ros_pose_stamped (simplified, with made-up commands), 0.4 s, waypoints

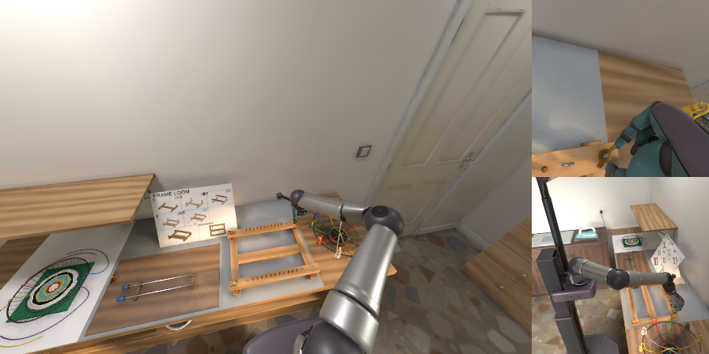R 640 -152 104, -15 10 -98, 78 -60 -18, 10, tips 15 29 124, 15 65 126, 6 43 74, -10 40 66, -21 39 59. Base. Camera 28 136 890, 78 -15 -60, -19 -98 0
pose: {position: {x: 0.6396, y: -0.1516, z: 0.1038}, orientation: {x: -0.892, y: -0.442, z: 0.046, w: 0.080}}
gripper: {position: 0.0101}
thumb: {thumb_x: 0.0147, thumb_y: 0.0291, thumb_z: 0.1240}
index: {index_x: 0.0150, index_y: 0.0651, index_z: 0.1257}
middle: {middle_x: 0.0065, middle_y: 0.0433, middle_z: 0.0744}
ring: {ring_x: -0.0096, ring_y: 0.0402, ring_z: 0.0657}
little: {little_x: -0.0214, little_y: 0.0391, little_z: 0.0594}
base: {forward: 0.0000, left: 0.0000, turn_left: 0.000}

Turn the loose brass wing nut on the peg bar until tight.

pose: {position: {x: 0.6412, y: -0.1539, z: 0.0838}, orientation: {x: -0.814, y: -0.575, z: 0.052, w: 0.073}}
gripper: {position: 0.0102}
thumb: {thumb_x: 0.0151, thumb_y: 0.0291, thumb_z: 0.1238}
index: {index_x: 0.0152, index_y: 0.0655, index_z: 0.1253}
middle: {middle_x: 0.0061, middle_y: 0.0433, middle_z: 0.0749}
ring: {ring_x: -0.0097, ring_y: 0.0401, ring_z: 0.0662}
little: {little_x: -0.0212, little_y: 0.0392, little_z: 0.0599}
base: {forward: 0.0001, left: 0.0007, turn_left: 0.000}
